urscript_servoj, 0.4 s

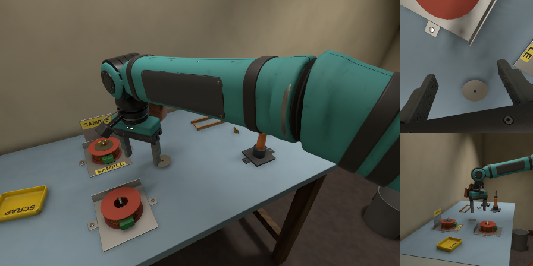R joints -19 -1 101 0 79 68, 616 189 102, -1 0 -100, 76 65 0, 78. Camera 146 277 506, 71 -40 -58, -49 -87 0
servoj([-0.3268, -0.0126, 1.7696, 0.0050, 1.3870, 1.1876])
rq_move(74)

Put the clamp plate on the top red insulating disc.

servoj([-0.2050, 0.0480, 1.7589, -0.0004, 1.3289, 0.9817])
